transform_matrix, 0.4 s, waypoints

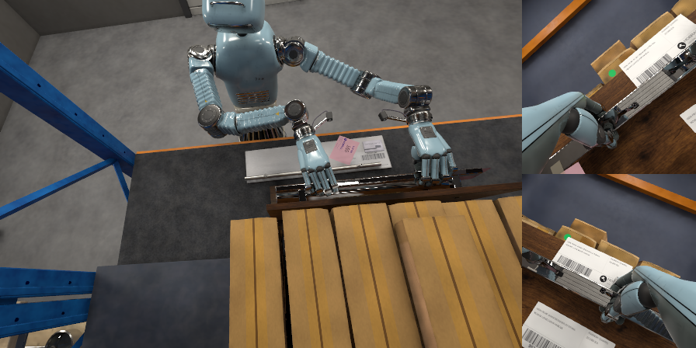R 641 244 223, 46 28 -84, 87 5 49, 0, tips 16 85 124, 24 101 129, 6 94 127, -11 96 123, -28 108 106. L 640 505 218, 49 -1 -87, -87 -1 -49, 0, tips 16 -85 124, 23 -95 127, 7 -95 126, -11 -104 122, -28 -116 106. Camera 900 102 957, -40 -8 -92, 5 99 -11
right matrix: -0.182 0.871 0.457 0.641 0.959 0.054 0.279 0.244 0.218 0.489 -0.845 0.223; gripper: 0.000; thumb: 0.016 0.085 0.124; index: 0.024 0.101 0.129; middle: 0.006 0.094 0.127; ring: -0.011 0.096 0.123; little: -0.028 0.108 0.106
left matrix: 0.007 -0.870 0.493 0.640 -1.000 -0.012 -0.008 0.505 0.013 -0.493 -0.870 0.218; gripper: 0.000; thumb: 0.016 -0.085 0.124; index: 0.023 -0.095 0.127; middle: 0.007 -0.095 0.126; ring: -0.011 -0.104 0.122; little: -0.028 -0.116 0.106

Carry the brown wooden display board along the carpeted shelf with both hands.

right matrix: -0.206 0.798 0.566 0.632 0.957 0.043 0.287 0.234 0.204 0.601 -0.773 0.271; thumb: 0.018 0.100 0.117; index: 0.023 0.089 0.124; middle: 0.006 0.091 0.125
left matrix: 0.007 -0.791 0.612 0.632 -1.000 -0.008 0.001 0.497 0.004 -0.612 -0.791 0.275; thumb: 0.018 -0.100 0.117; index: 0.022 -0.087 0.123; middle: 0.007 -0.092 0.125; ring: -0.011 -0.101 0.121; little: -0.028 -0.114 0.106
